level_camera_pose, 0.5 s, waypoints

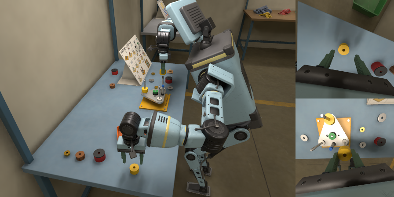R 90 565 1168, 1 100 0, 1 0 100, 40. L -73 704 571, -1 100 0, -100 -1 9, 62. Base. Camera 774, -1 56 83, 100 1 0
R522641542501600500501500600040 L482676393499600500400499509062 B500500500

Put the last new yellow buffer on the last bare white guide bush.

R523647542500600500501500600030 L483687392
